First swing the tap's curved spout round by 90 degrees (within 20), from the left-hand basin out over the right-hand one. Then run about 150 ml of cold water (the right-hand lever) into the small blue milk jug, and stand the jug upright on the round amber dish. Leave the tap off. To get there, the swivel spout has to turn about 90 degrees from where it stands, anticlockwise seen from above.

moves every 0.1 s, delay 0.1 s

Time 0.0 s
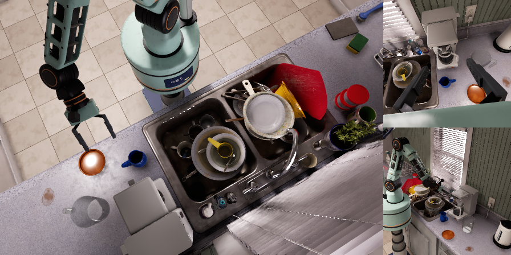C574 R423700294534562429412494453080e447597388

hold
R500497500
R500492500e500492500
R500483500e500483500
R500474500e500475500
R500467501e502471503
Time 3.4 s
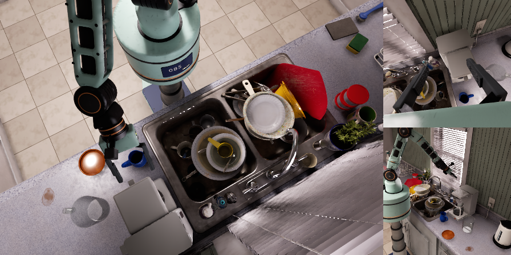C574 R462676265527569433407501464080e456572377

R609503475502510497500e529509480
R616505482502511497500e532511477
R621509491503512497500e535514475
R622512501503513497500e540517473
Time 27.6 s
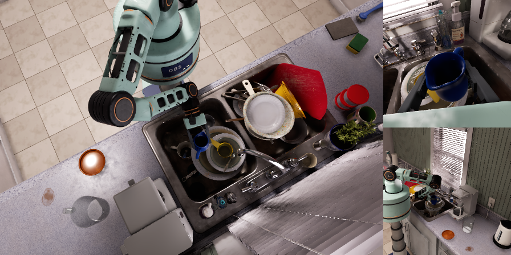C574 R509768305532538413406500466061e438679316

R569504485500490500500e542501493
R561504474500495500500e538500495
R552503470
R543501469
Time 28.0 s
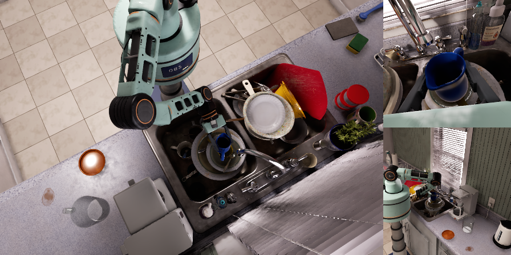C574 R533770302545537419412500452061e453679314

R532500475
R522499481
R512499489
hold
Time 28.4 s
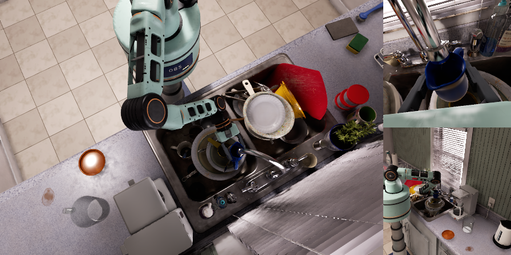C574 R545770294545538419413500451061e460679313

hold
hold
hold
hold
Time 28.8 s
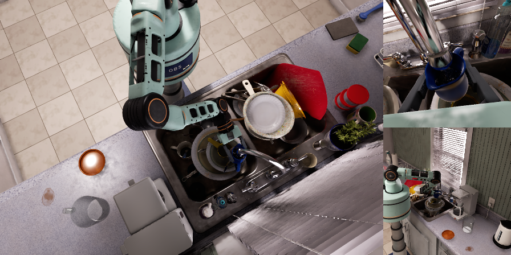C574 R546771292545538419413500451061e461679313

hold
hold
hold
hold
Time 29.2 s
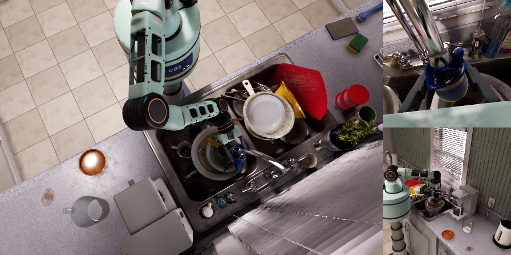C574 R546771292545538419413500451061e461679313

hold
hold
hold
hold
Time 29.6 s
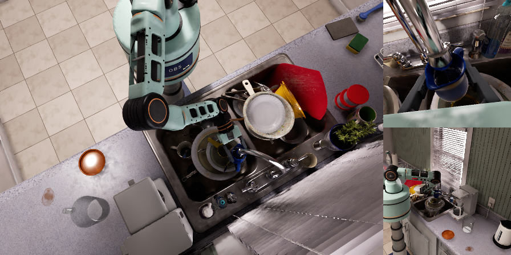C574 R546770292545538419413500451061e461679313

hold
hold
hold
hold
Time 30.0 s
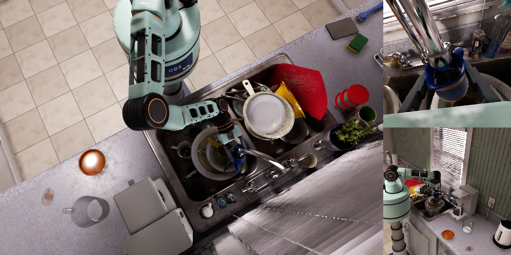C574 R546771292545538419413500451061e461679313

hold
hold
hold
hold
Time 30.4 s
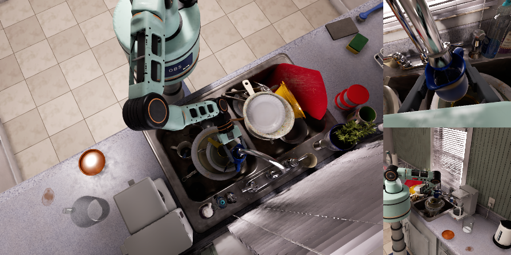C574 R546771292545538419413500451061e461679313

hold
hold
hold
hold
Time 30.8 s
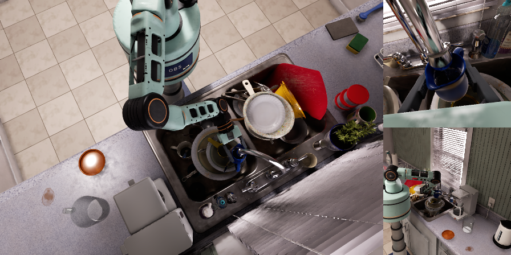C574 R546771292545538419413500451061e461679313

hold
hold
hold
hold
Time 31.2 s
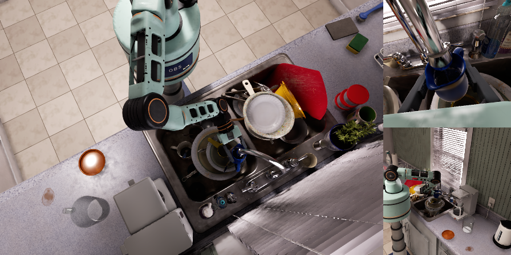C574 R546771292545538419413500451061e461679313

hold
hold
hold
hold
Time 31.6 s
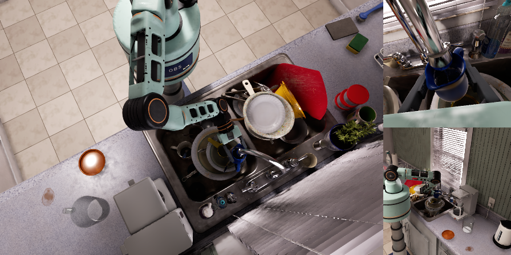C574 R546771292545538419413500451061e461679313

hold
hold
hold
hold
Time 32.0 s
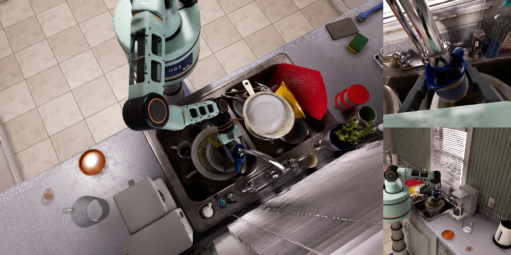C574 R546771292545538419413500451061e461679313

hold
hold
hold
hold
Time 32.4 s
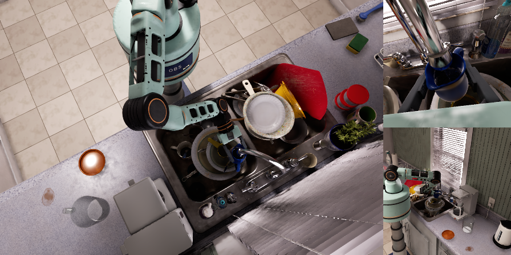C574 R546771292545538419413500451061e461679313

hold
hold
hold
hold
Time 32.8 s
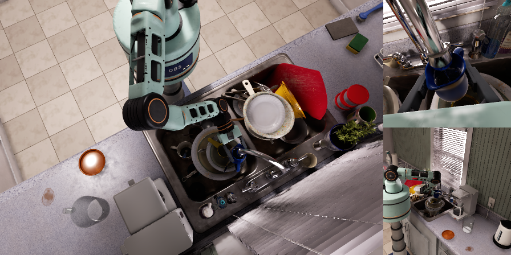C574 R546771292545538419413500451061e461679313

hold
hold
hold
hold
